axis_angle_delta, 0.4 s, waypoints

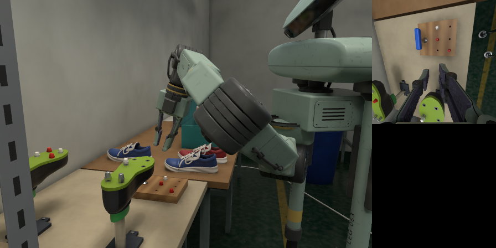R 536 -135 196, 28 -11 -95, -88 38 -30, 21. Camera 568 680 420, -12 -97 -21, -99 12 0

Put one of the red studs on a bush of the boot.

position: -2.4 -2.7 -9.4; rotation: -0.03 0.47 0.88 27.2
